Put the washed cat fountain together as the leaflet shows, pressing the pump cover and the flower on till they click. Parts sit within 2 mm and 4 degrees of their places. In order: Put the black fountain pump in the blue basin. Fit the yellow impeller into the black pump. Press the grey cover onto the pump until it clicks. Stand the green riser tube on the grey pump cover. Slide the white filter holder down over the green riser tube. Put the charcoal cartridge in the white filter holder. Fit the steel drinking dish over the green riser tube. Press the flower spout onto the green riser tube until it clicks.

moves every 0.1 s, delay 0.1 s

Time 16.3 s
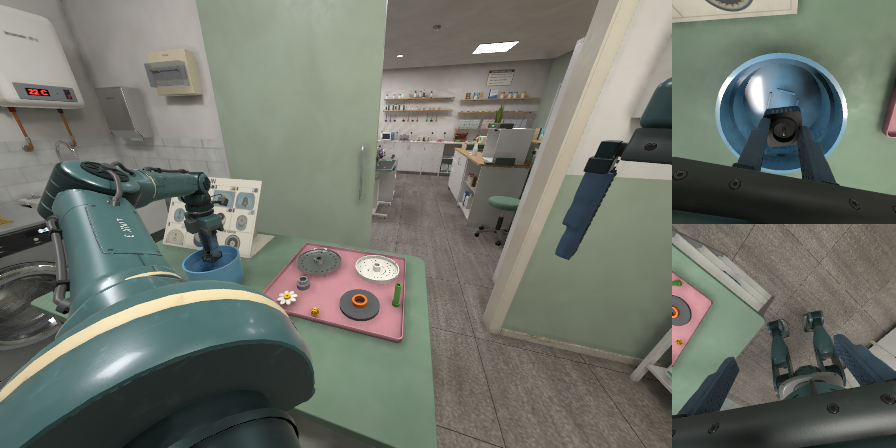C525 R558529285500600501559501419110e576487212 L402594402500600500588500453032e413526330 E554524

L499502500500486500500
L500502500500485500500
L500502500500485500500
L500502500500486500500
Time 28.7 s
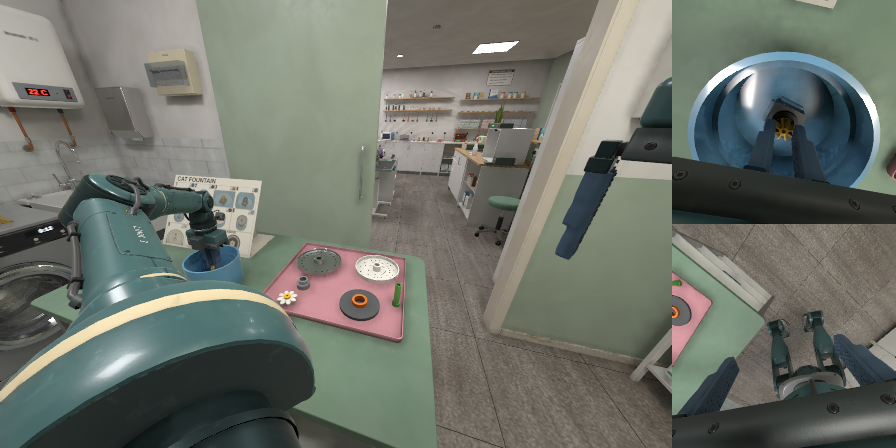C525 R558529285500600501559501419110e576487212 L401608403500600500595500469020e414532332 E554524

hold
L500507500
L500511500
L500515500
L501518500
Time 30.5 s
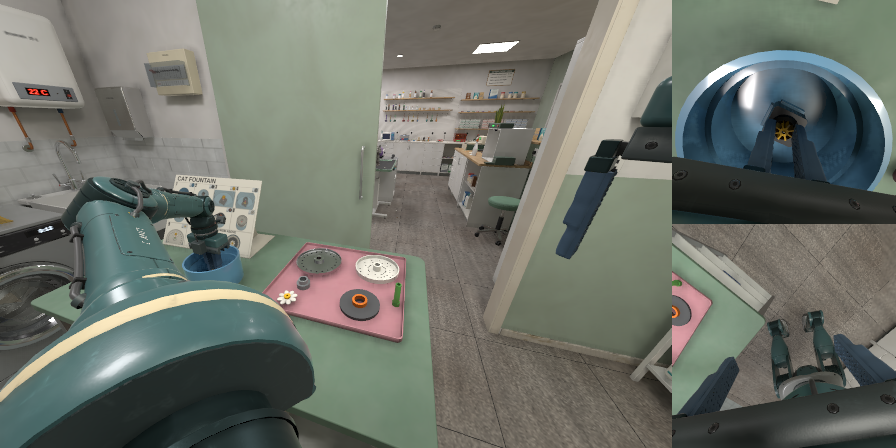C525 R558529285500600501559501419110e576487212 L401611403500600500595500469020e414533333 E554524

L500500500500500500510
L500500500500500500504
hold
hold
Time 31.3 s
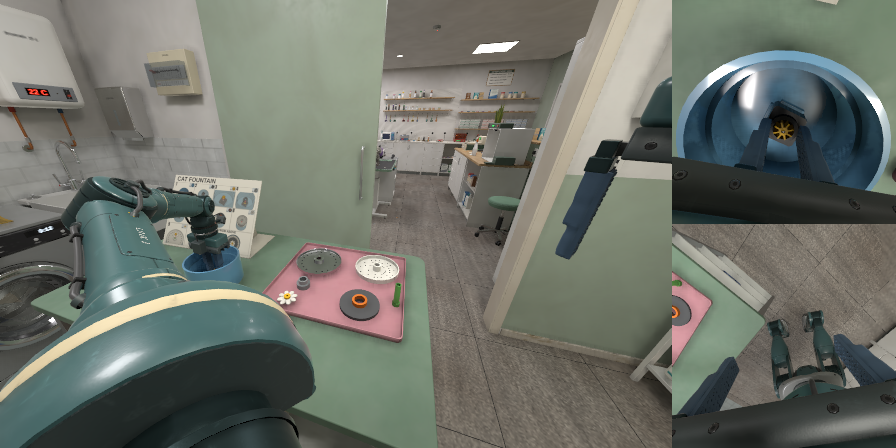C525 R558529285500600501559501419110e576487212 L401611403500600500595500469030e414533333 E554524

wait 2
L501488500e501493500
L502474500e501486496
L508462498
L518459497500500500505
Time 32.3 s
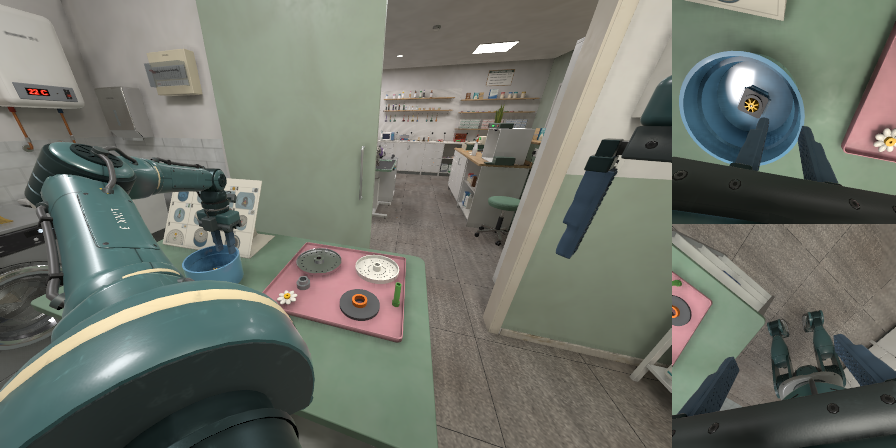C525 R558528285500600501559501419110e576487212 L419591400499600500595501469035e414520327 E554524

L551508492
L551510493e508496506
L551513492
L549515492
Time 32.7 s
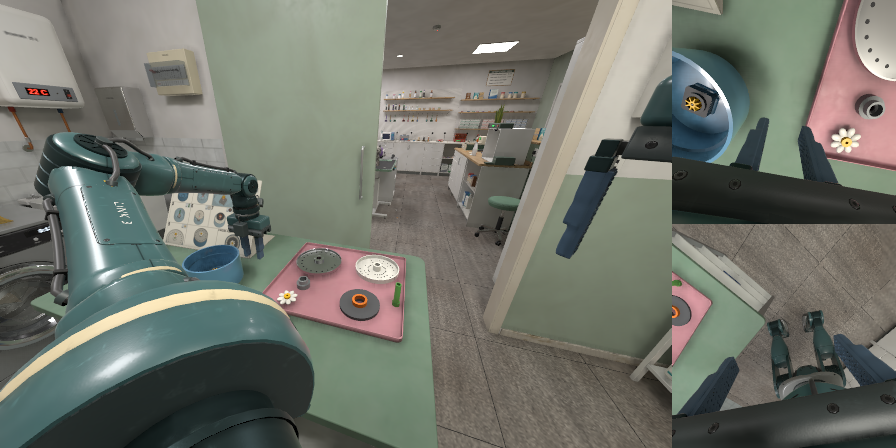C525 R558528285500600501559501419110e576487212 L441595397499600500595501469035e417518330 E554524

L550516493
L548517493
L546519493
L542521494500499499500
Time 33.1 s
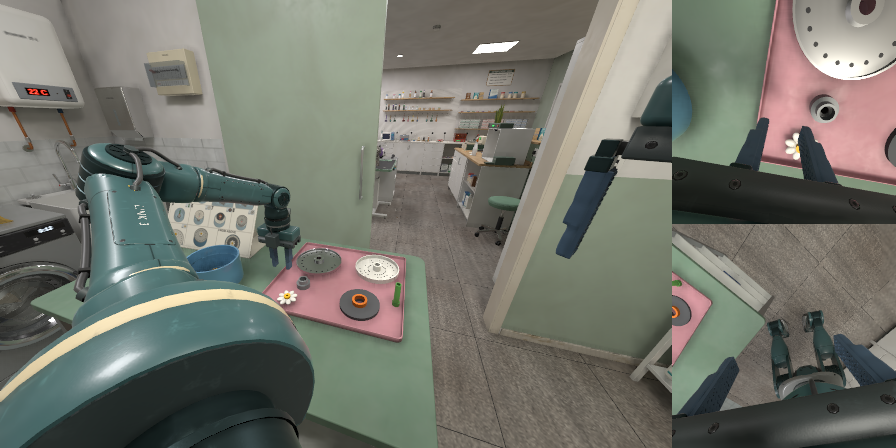C525 R558528285500600501559501419110e576487212 L462603393499600500595501469035e421523336 E554524

L531521495
L518518497
L508511499
hold
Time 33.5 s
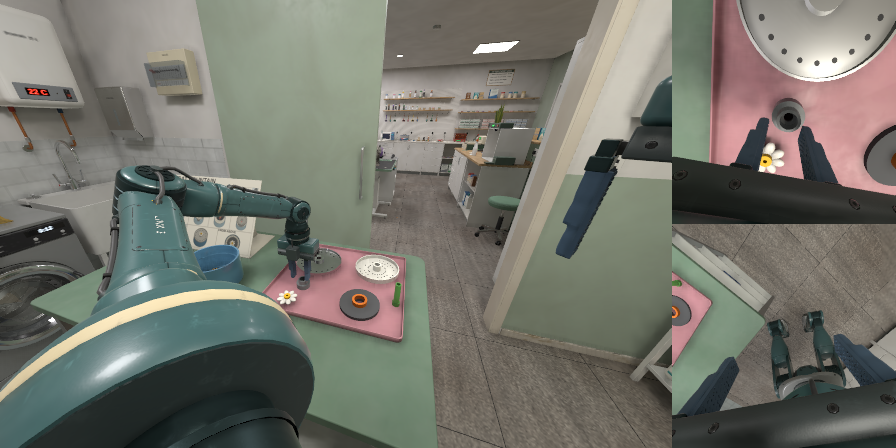C525 R558528285500600501559501419110e576487212 L472610392500600500595500470035e423531341 E554524

L500500500
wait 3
L501501503
L502503506
L502507504
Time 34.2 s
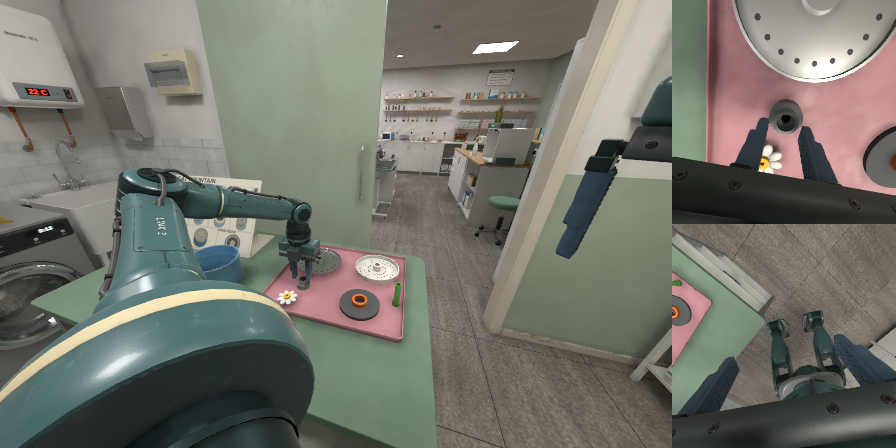C525 R558528285500600501559501419110e576487212 L472610393500600500595500470035e424532341 E554524

L501509502
L500509500
L500509500
L500506500
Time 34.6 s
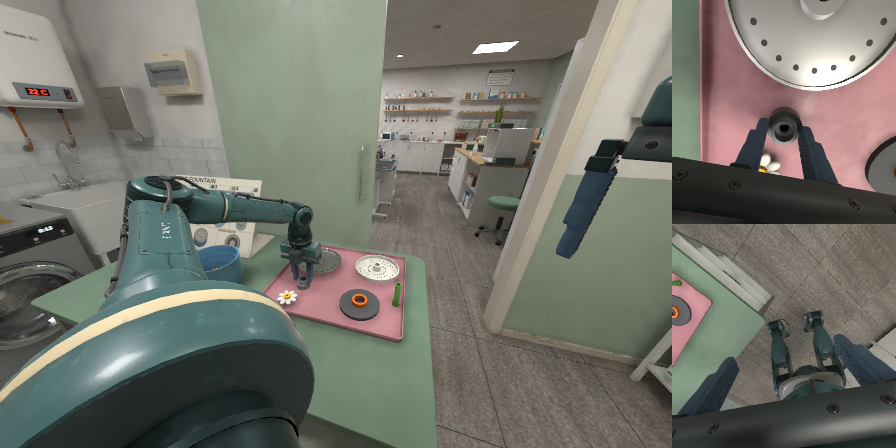C525 R558528285500600501559501419110e576487212 L472614394500600500595500470035e424535342 E554524

L500503500
hold
L500503500500500500484
hold
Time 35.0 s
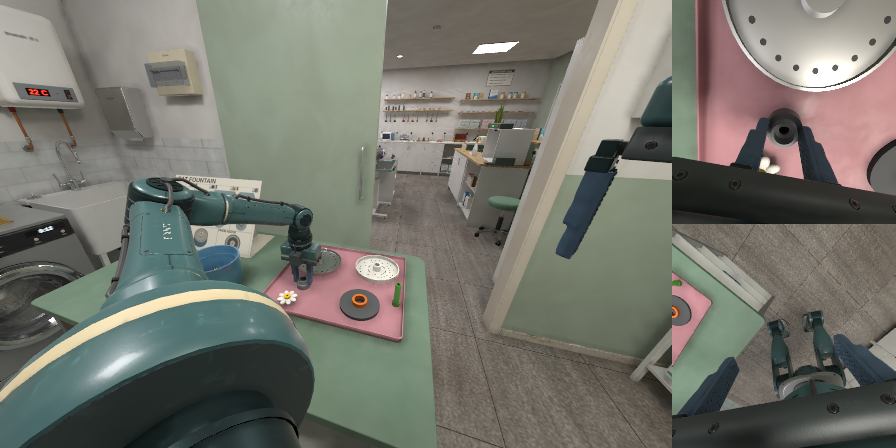C525 R558528285500600501559501419110e576487213 L473614394500600500595500470033e424535342 E554524

hold
hold
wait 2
L499491500
L496478500
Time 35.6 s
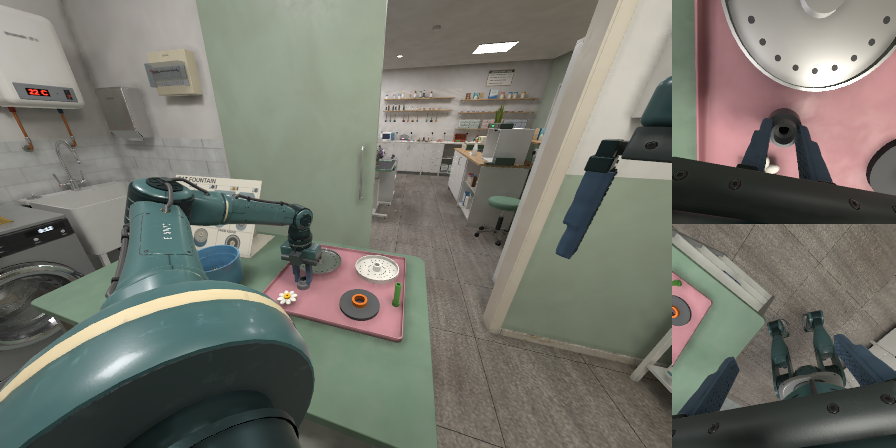C525 R558528285500600501559501419110e576487212 L472614394500600500595500470028e424534342 E554524

L488465502
L478462503
L466467505
L458476506
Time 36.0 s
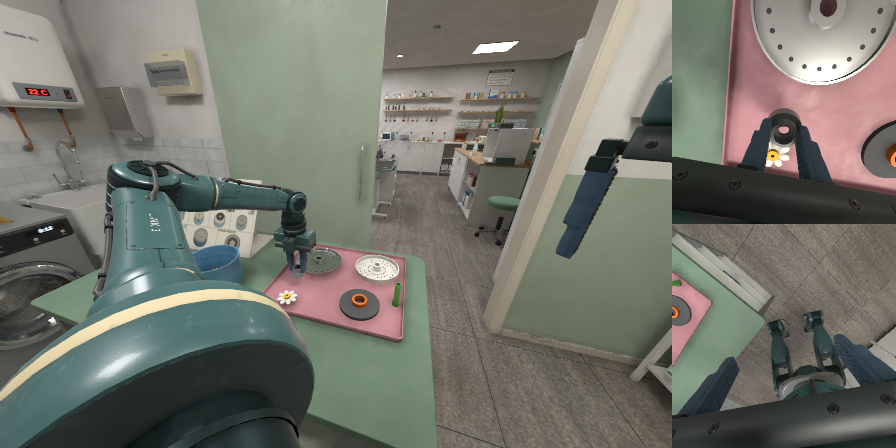C525 R558528285500600501559501419110e576487212 L465600395500600501595500470028e421524336 E554524

L453483506
L452489506
L450492506500501501500
L450493506
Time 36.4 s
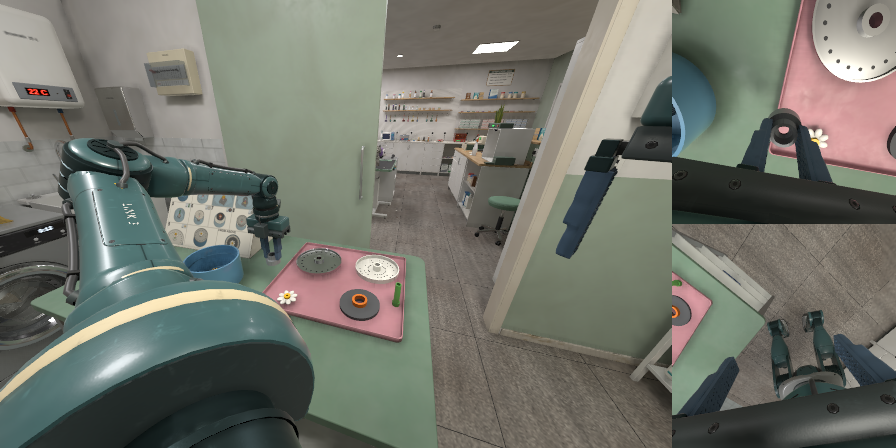C525 R558528285500600501559501419110e576487212 L445593397501600500595500470028e417519330 E554524

L450493506
L451494507
L450496507
L451499506
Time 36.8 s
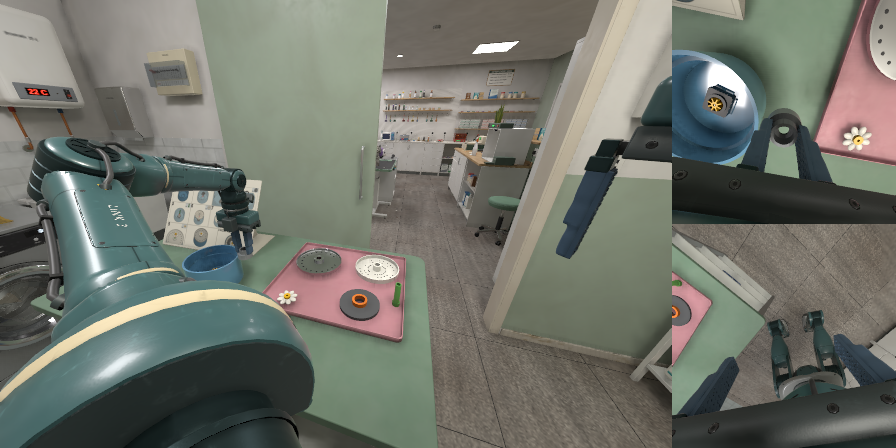C525 R558528285500600501559501419110e576487212 L423591400500600500595500469028e414520327 E554524

L452502506e500507505
L456506505e500511507
L469512504e500513507
L482515503500500501500
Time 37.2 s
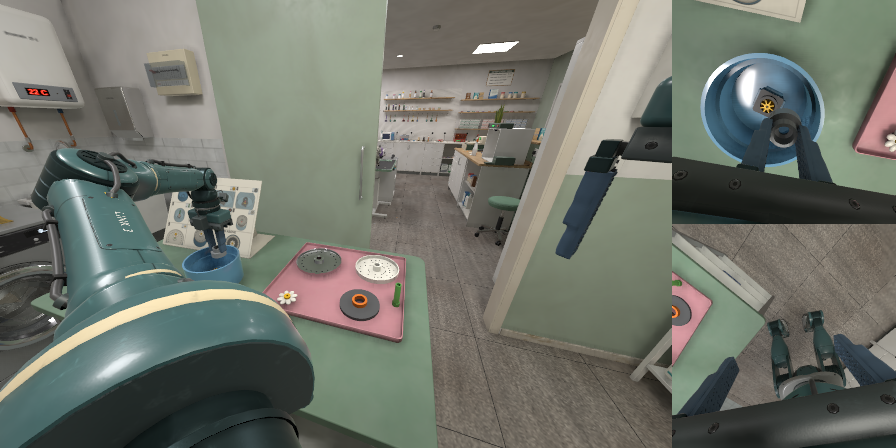C525 R558529285500600501559501419110e576487212 L404592402501600500595500469028e413525329 E554524

L492510501
L498503500
hold
hold
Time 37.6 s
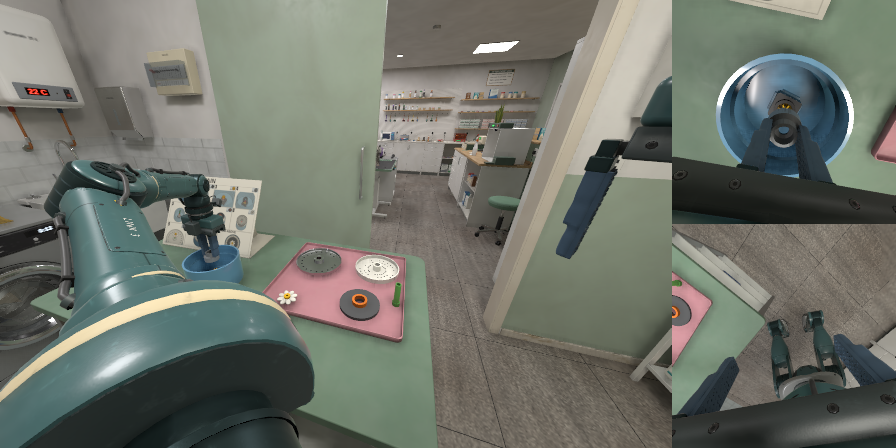C525 R558528285500600501559501419110e576487212 L400596403500600500595500469028e414527330 E554524

hold
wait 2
L500511499502500499500
L499522498505500498500
L500525497507500498500
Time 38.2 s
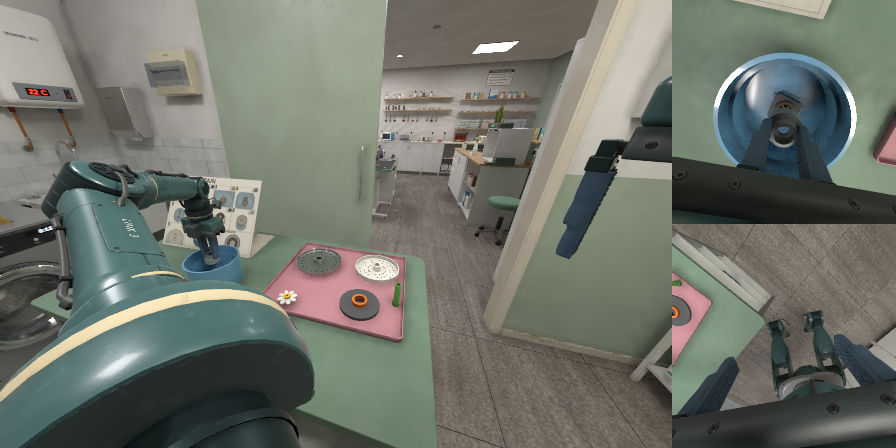C525 R558528285500600501559501419110e576487212 L400601402501600504595500469028e412527329 E554524

L500521498507500498500
L500514500
L500507501
L501502502
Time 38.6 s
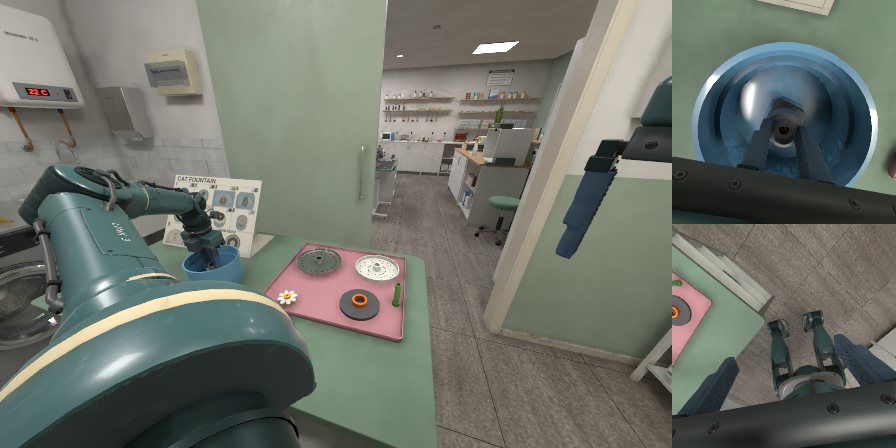C525 R558528285500600501559501419110e576487212 L400607402503599510595500469028e410528327 E554524

L501500502
L500501501498500501500
L500502501496500501500
L500502501494500502500
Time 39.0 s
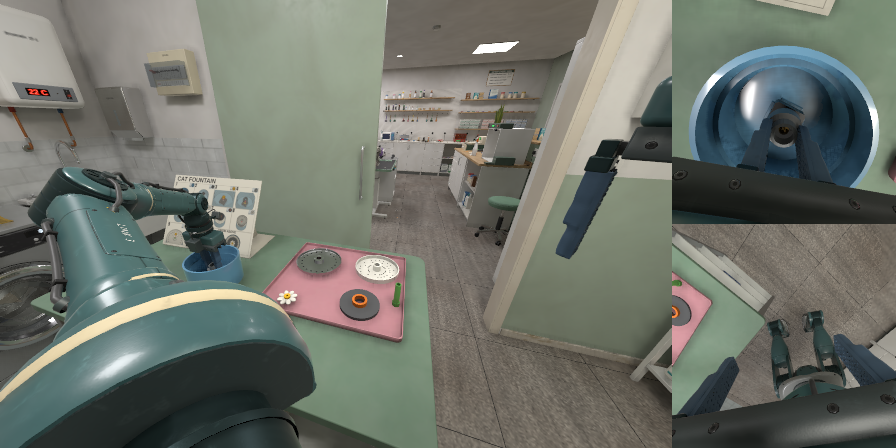C525 R558528285500600501559501419110e576487212 L401608403502600507595500469028e411529329 E554524

L500502500493500502500
L500503500
L500503500498500501500
hold
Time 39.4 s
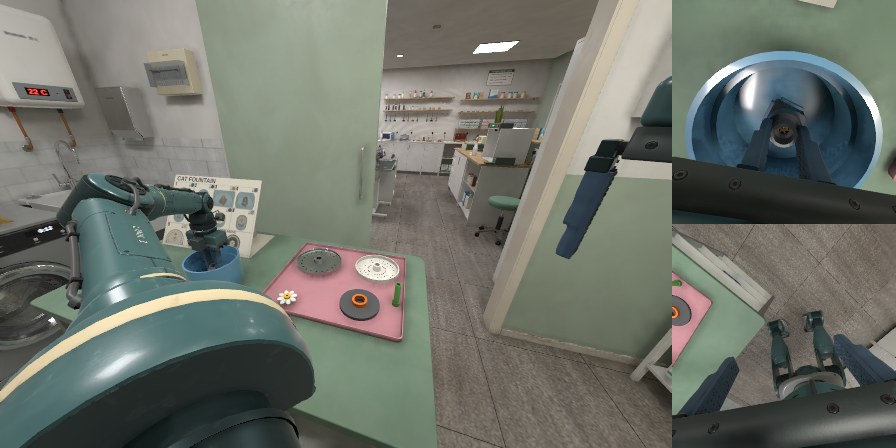C525 R558528285500600501559501419110e576487212 L401608403500600500595500469028e414532332 E554524

L500502500500500500500
hold
hold
L500505500
L500508500
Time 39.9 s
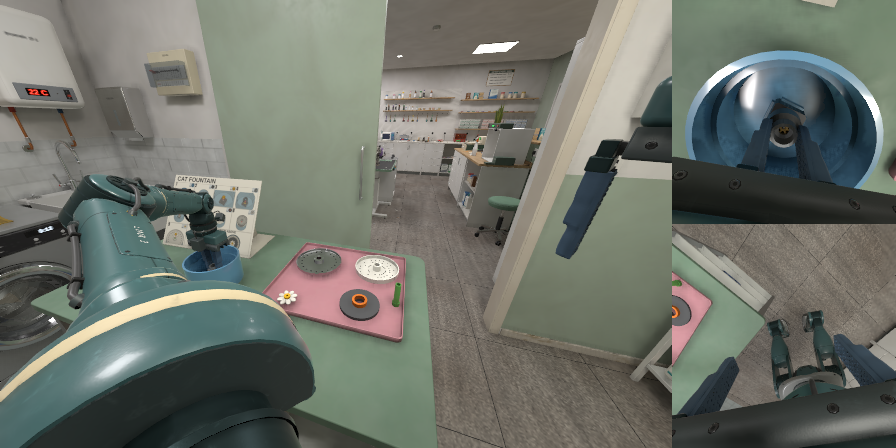C525 R558529285500600501559501419110e576487212 L400609403500600500595500469028e414532332 E554524

L500512500
L500515500
L500518500
L500521500
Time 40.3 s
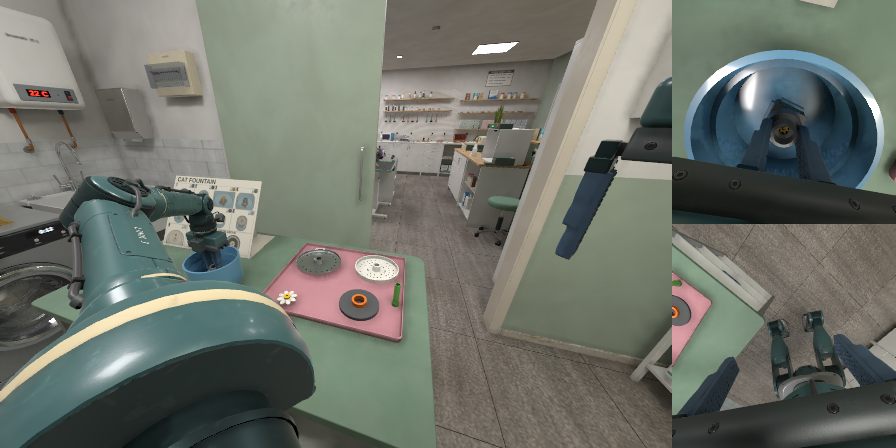C525 R558529285500600501559501419110e575487213 L400609403501600501595500470028e413533333 E554524

hold
hold
hold
hold
L500516500
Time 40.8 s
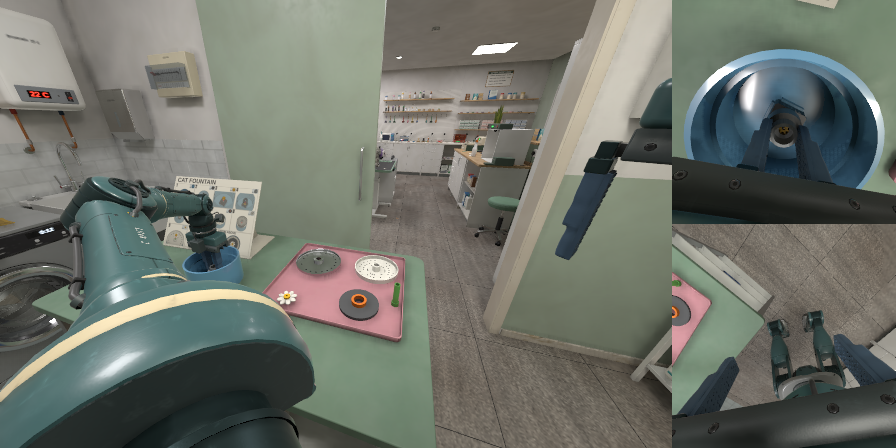C525 R558529285500600501559501419110e575488213 L400609404501600502595500470028e413533334 E554524

L500511500
L500506500
L500502500
L500501500
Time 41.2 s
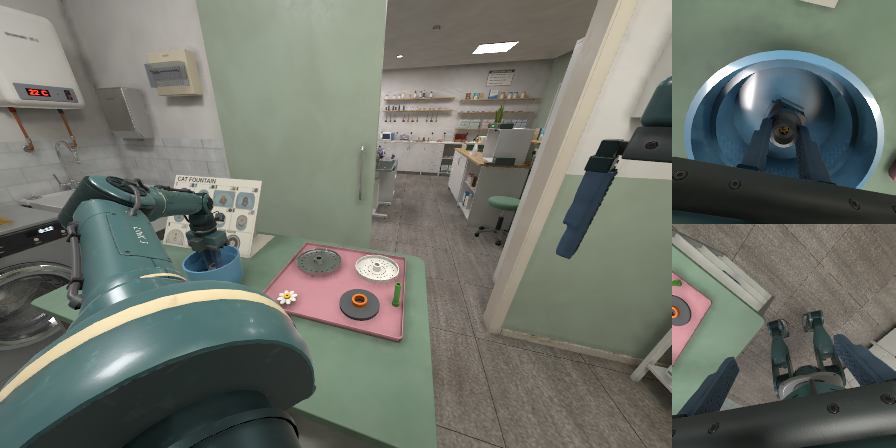C525 R558528285500600501559501419110e576487212 L401609403500600501595500470028e413532332 E554524

hold
hold
L500500500500500500510
L500500500500500500509
hold
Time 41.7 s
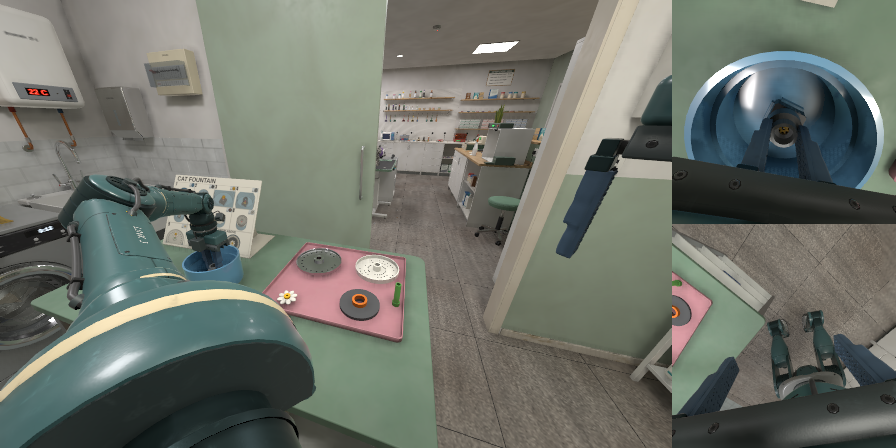C525 R558528285500600501559501419110e576487212 L401609403500600500595500469035e414532332 E554524

hold
hold
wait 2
L500486500
L503471499
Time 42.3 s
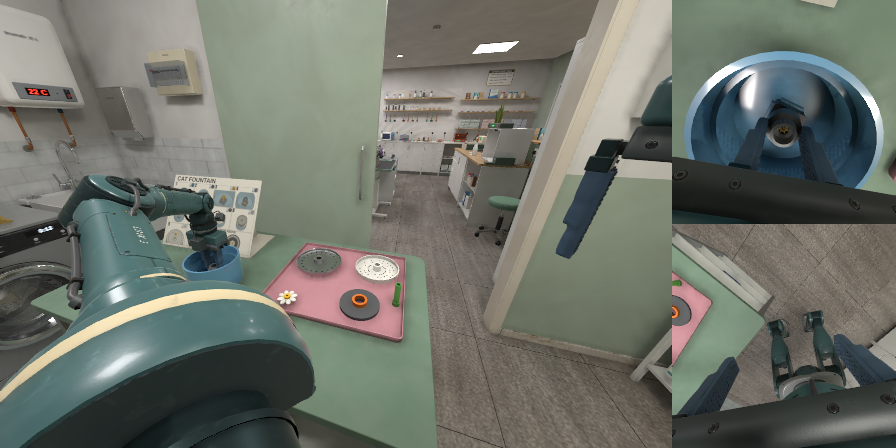C525 R558528285500600501559501419110e576487212 L401607403500600500595500469037e413531332 E554524

L513462497
L525462494
L538473492e501476490
L549487490e503479492
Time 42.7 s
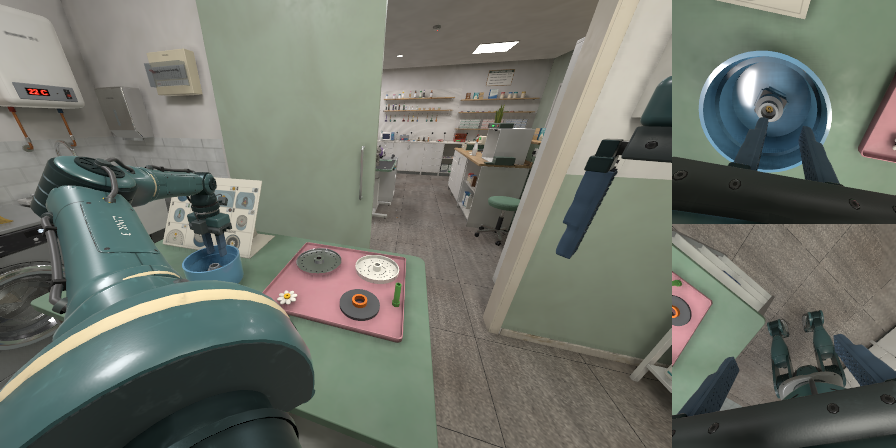C525 R558528285500600501559501419110e576487212 L411592401500600500595500469037e413522327 E554524

L554497489e504485495
L554501488500500500491e504489498
L553502488e505492501
L554501488e507495504
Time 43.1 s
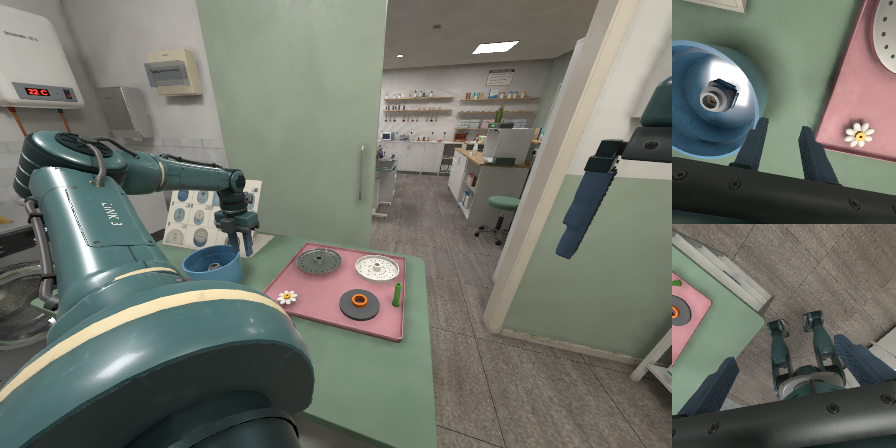C525 R558529285500600501559501419110e576487212 L434591395499600500595501469028e415517326 E554524

L554502489e508498507
L554502489e509501510
L553502489e510503512
L553502489e511506514
